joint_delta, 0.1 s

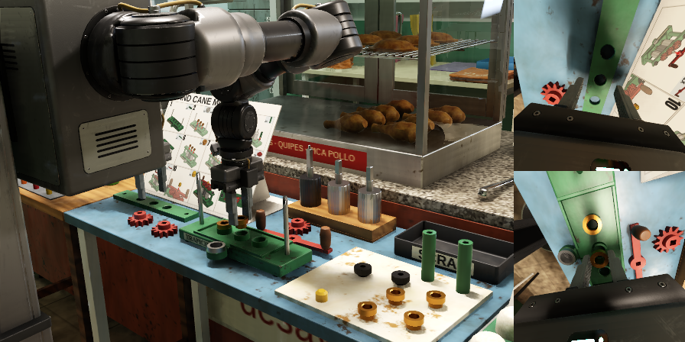R joints 91 4 -114 107 -67 -6 104, 416 -45 79, 0 0 -100, 100 -3 0, 30. L joints 88 44 -118 104 -62 -8 58, 473 330 47, 0 0 -100, 100 0 0, 57. Torso joints 802. Base. Camera -442 -908 557, 69 65 -30, 67 -74 -5

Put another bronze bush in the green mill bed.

R498500499498501498499471 B500500500
